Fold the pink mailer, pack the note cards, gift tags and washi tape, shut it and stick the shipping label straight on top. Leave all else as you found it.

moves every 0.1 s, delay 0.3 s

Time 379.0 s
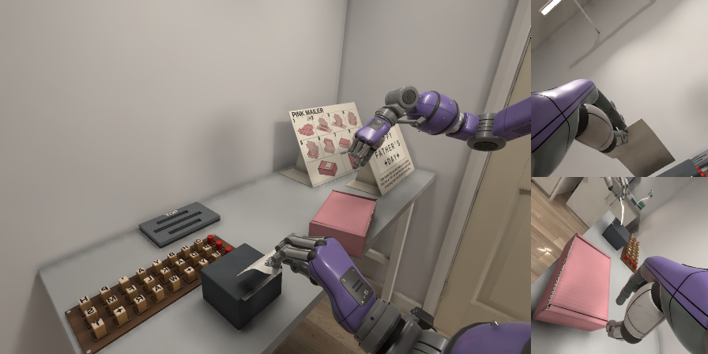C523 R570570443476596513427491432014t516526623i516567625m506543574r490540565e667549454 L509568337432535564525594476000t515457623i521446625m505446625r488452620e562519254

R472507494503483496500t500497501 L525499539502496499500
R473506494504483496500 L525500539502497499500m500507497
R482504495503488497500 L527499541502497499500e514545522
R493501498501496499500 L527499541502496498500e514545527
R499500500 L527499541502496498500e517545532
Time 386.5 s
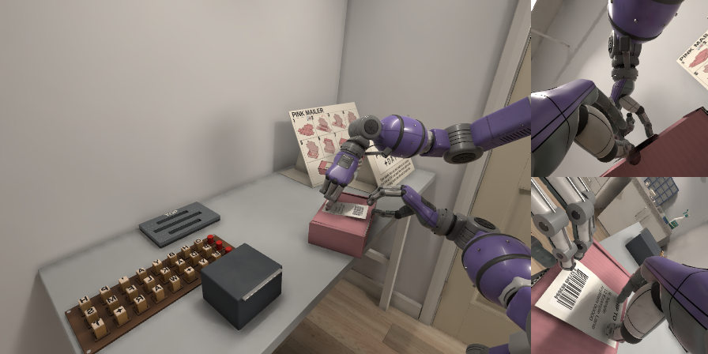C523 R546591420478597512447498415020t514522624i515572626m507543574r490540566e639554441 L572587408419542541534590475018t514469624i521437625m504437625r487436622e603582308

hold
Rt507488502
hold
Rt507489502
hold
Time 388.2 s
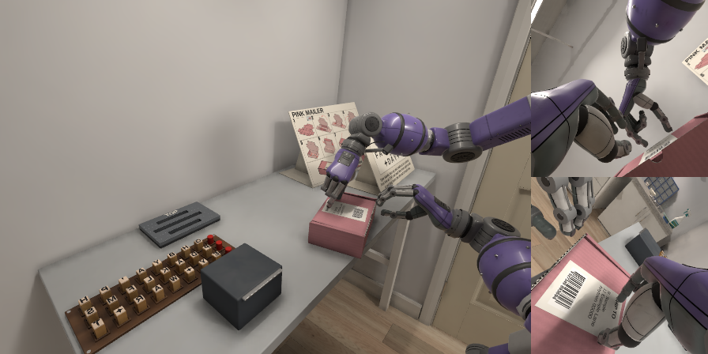C523 R548588420478597512447499415035t521508625i515574626m507543574r490540566e641554442 L572581397419542541535590474018t515470624i521437625m504437625r487436622e600579295

R507508497 L483487465e484481466
R501508499 L482487464e483478466
R499508500t499501500 L482487464
R500507500 L487490473
L494495488
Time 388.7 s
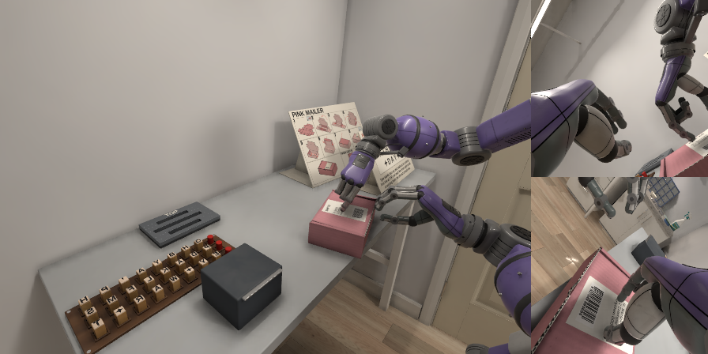C523 R556590416478597511447498415025t516518625i515574626m507543574r490540566e647557442 L562573377419542541534590475018t515470624i521437625m504437625r487436622e590569275

R501501500
R503493499
R507487496t501501500e505495507
R513489493
R518496492
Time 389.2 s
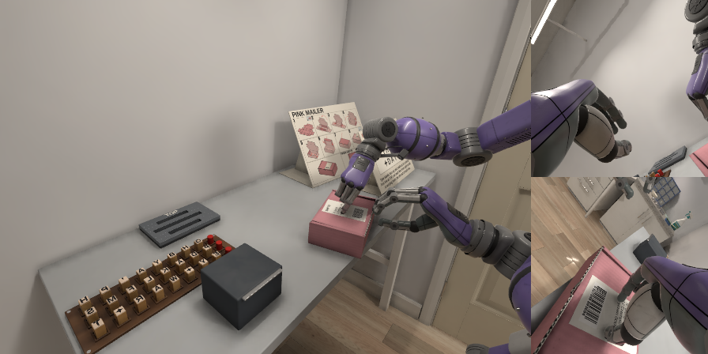C523 R556590416479597512447499415025t514519625i515574626m507543574r490540566e648557443 L557569368419542541534590475018t515470624i521437625m504437625r487436622e586564269

R518503491
R513507494
R506509497
R502510499
R500510500
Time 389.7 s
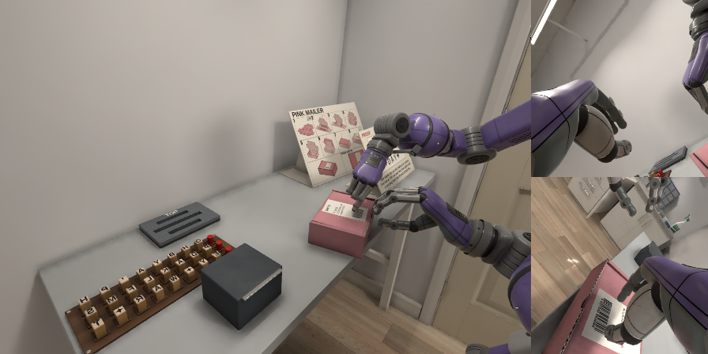C523 R563588412478597511447498415024t515519625i515574626m507543574r490540566e654557444 L557569368419542541534590475018t515470624i521437625m504437625r487436622e586564269

R500508500
hold
Rt501500500
hold
hold
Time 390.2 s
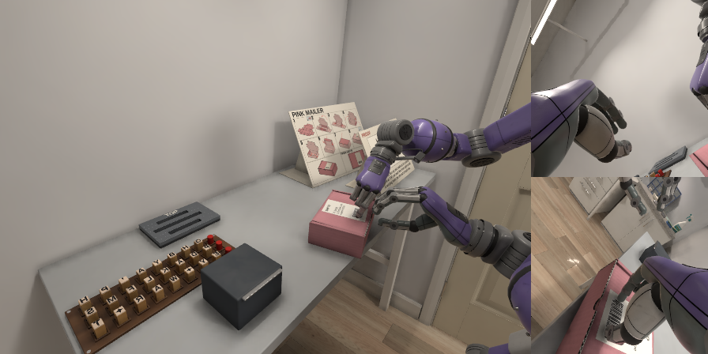C523 R564591411478597512447498415024t514519624i515574626m507543574r490540566e655558444 L557569368419542541534591475018t515470624i521437625m504437625r487436622e586564269

R500485501t501495500i500506500
R501467504t502488500i501513499
R510465516t500490500i500510500
R521478528t500494500i500505500
R525483535
R525484535 L500500500
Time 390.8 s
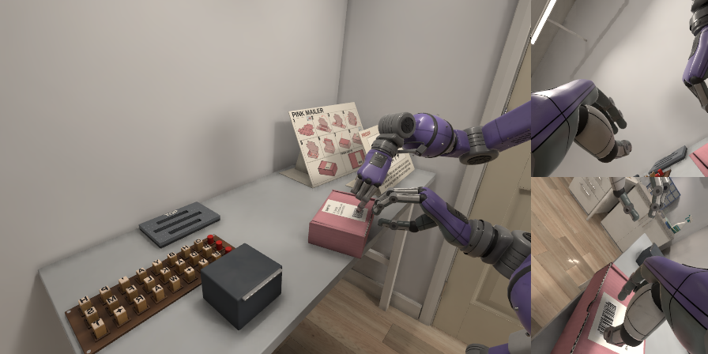C523 R566581414478597512447498415038t515510624i515584625m507543574r490540566e655554447 L557569368419542541534590475018t515470624i521437625m504437625r487436622e586564269

R524483535
R525483535
R526483536
R523484533
R514491520
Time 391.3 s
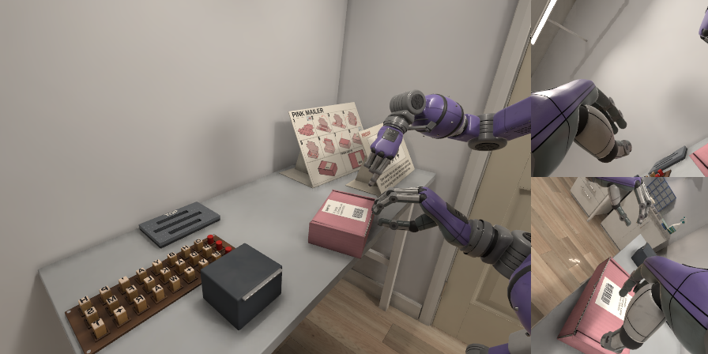C523 R579573431478597511447498415040t515509624i515585625m507543574r490540566e671546455 L557569368419542541534590475018t515470624i521437625m504437625r487436622e586564269

hold
hold
hold
R500500500
hold
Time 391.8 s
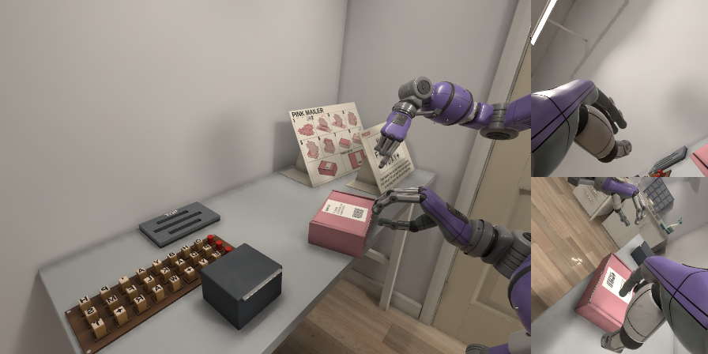C523 R587567442478597511447498415040t515509624i515585625m507543574r490540566e678541458 L557569368419542541534590475018t515470624i521437625m504437625r487436622e586564269

hold
hold
hold
hold
hold
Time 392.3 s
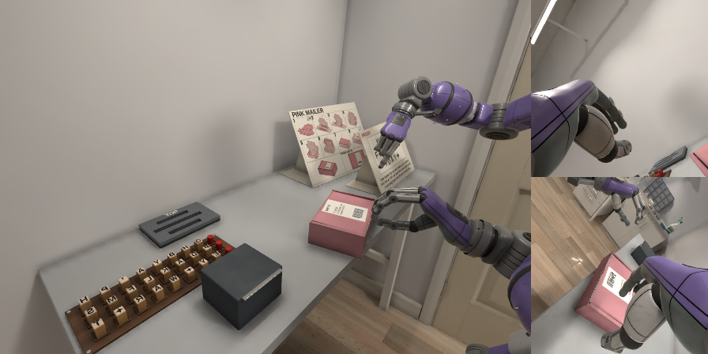C523 R587567442479597511447498415040t515509624i515585625m507543574r490540566e678541458 L557569368419542541534590475018t515470624i521437625m504437625r487436622e586564269

hold
hold
hold
hold
hold
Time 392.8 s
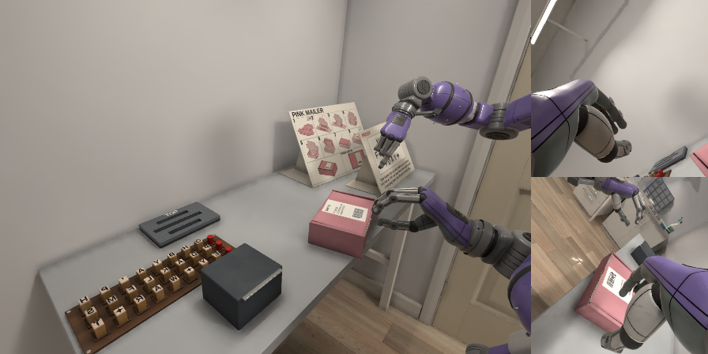C523 R587567442479597511447498415040t515509624i515585625m507543574r490540566e678541458 L557569368419542541534590475018t515470624i521437625m504437625r487436622e586564269

done
